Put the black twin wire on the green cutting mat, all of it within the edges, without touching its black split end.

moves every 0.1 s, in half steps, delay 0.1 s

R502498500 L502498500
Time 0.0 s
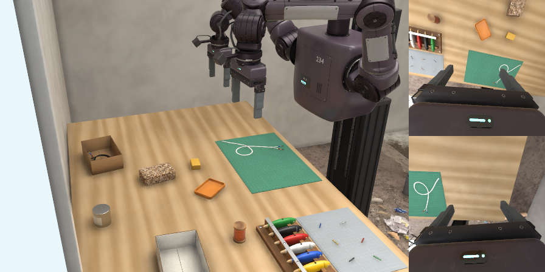C527 R513640635500600500460500592110e545564703 L528619522500600500459500591110e605551525

R502494500 L502496500
R502484502e498484496 L502486502e494488500
R502472502e496470498 L502470502e496472500
R504460500e496460496 L504458502e494460502
R504450500e500454494 L504448500e494458508
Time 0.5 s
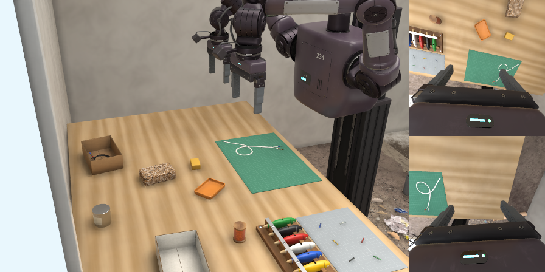C527 R514634635500600500460500592110e545558703 L528613522500600500459500591110e605546525

R502448500e500454494 L502448500e492458508
R502456502e498458496 L502456500e494460502
R502458502e496458496 L502458502e494460502
R502458500e496458496 L502458502e494460502
R502458500e496458496 L502460502e494462500
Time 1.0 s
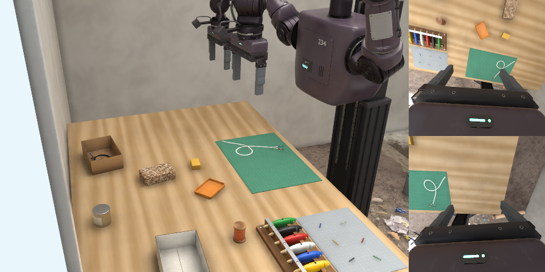C527 R514622635500600500460500592110e545549703 L528601522500600500459500591110e605536526

R502458502e498458496 L504460500e494462500
R502460502e498458496 L504460500e494462502
R502460500e498458496 L502458500e494462502
R502460500e496458496 L502460502e494462502
R502464500e494460496 L502466502e494464498
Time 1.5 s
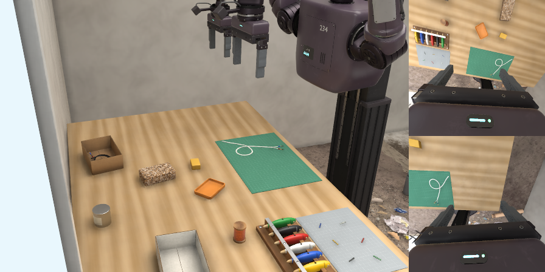C527 R513611635500600500460500592110e545537703 L528590522500600500459500591110e605525526

R502478502e492468498 L502478500e494472492
hold
hold
hold
hold
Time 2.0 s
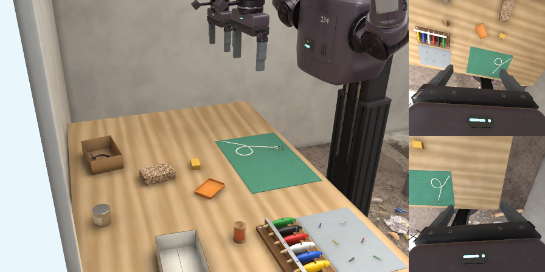C527 R513608635501600500460500592110e545531704 L528587522500600500459500591110e604519524

L504496502
B501500502
B506501511
B514503525
B523506541
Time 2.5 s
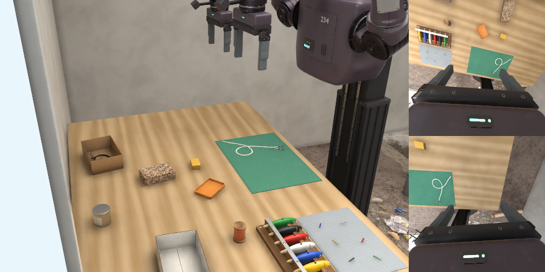C527 R512607632500600500458500591110e543531702 L529586520500600500457500590110e605519524

B530508554
B535509563
B537510567
B537511568
B536510565
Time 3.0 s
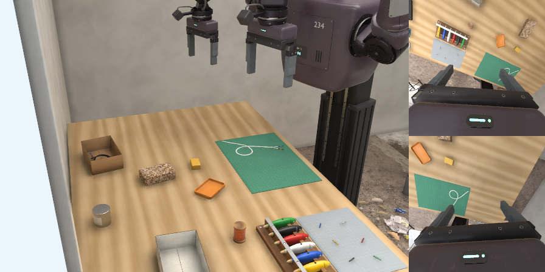C527 R496608590501600501437500577110e509531664 L540587485500600500436500577110e614519508

B532509559
B526507549
B519505536
B511503520
hold
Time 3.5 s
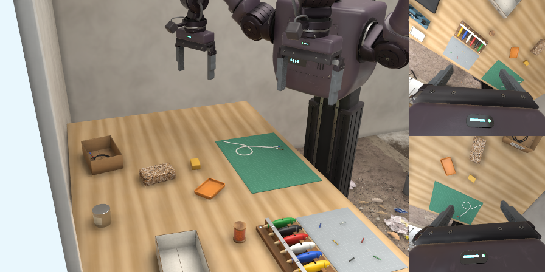C527 R493608561500600501425500566110e494531638 L554587464500600500425500566110e622519500

hold
hold
hold
hold
hold
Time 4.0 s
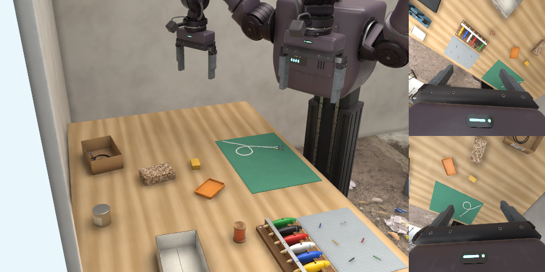C527 R493608562500600500425500566110e493531636 L554586465500600500425500566110e623519500

hold
hold
hold
hold
R488508498500502500460
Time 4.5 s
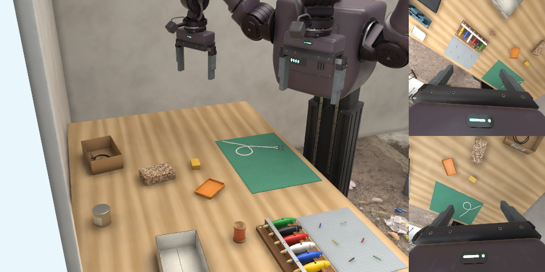C527 R493608561500600500425500566110e493531636 L554586465500600500425500566110e622519499

R472520496500504500460
R460528496500508500460
R450534496500510500500
R438544495500510502460e470530482
R428550493498508502460
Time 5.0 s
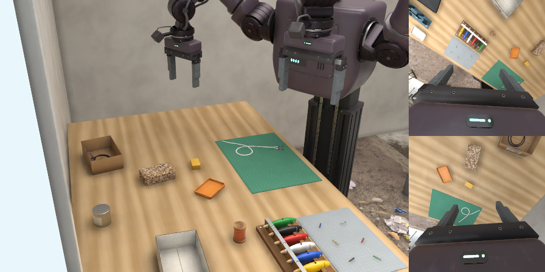C527 R483615560501600501429500571082e490534634 L554586465500600500425500566110e622519499

R420554493498508500460
R418556493500510502464
R420556493500510502500e472534466
R420554491500508502500e472538466
R418554491498508502500e472542464
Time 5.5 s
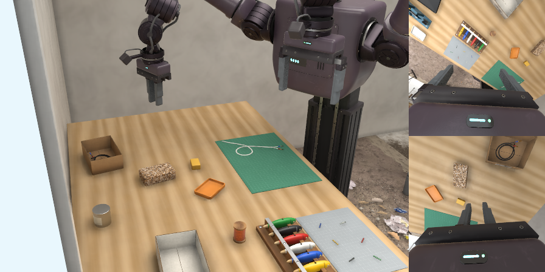C527 R460631558501600501435500576026e482543628 L554586465500600500425500566110e623519499

R420556491498510502500e476540460
R420556491498510502500e478542456
R420554491500510502500e478550450
R422556491500510500500e480554446
R424558491498508500500e483554440
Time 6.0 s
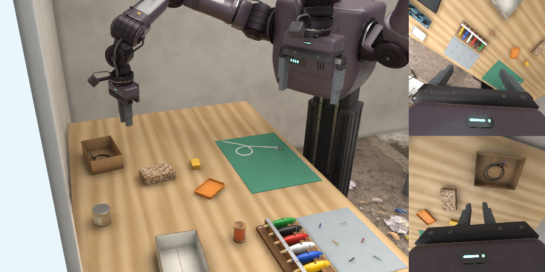C527 R435648555501600501444500583026e474557615 L554586465500600500425500566110e623519499

R432558491498508502500e490552442
R444554492498510502500
R458544494500510502500
R468534494500508502500e500544456
R478526494498506502500
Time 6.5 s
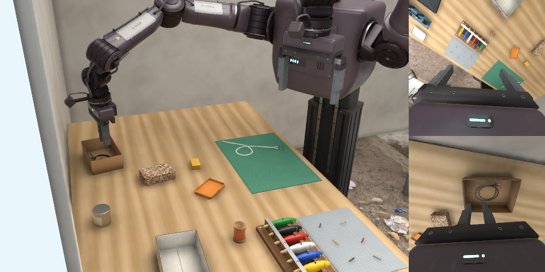C527 R421662554501600501450500587026e473567604 L554586465500600500425500566110e623519500

R488518498498506502500
R496506500
hold
hold
hold
hold
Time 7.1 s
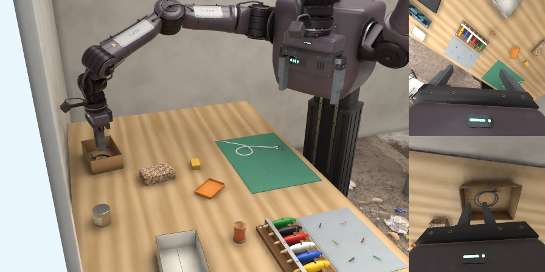C527 R418665553500600500453500588026e473572601 L554586465500600500425500566110e623519499

R506496500
hold
R506496502
hold
hold
R510508504500496500500
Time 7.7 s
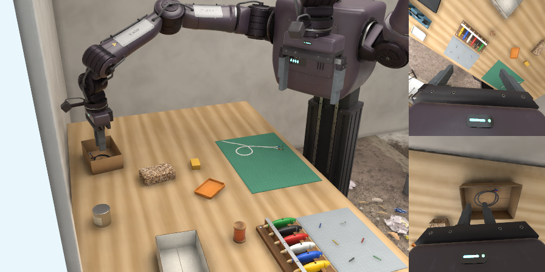C527 R418665553500600500453500588026e473572601 L554586465500600500425500566110e623519499

R514520506502490500500
R510536504502486500500
R506546502500488500500
R504546502500492500500e504538482
R504540502
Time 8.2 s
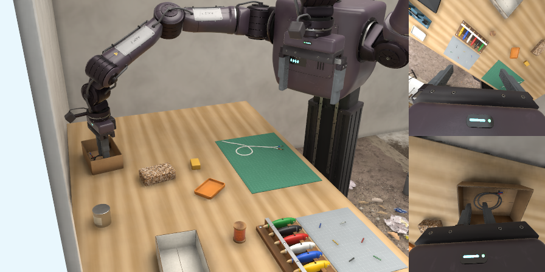C527 R419675554500600500444500583026e472577600 L554586465500600500425500566110e623519499

R504530502
R504520500
R504508500
hold
hold
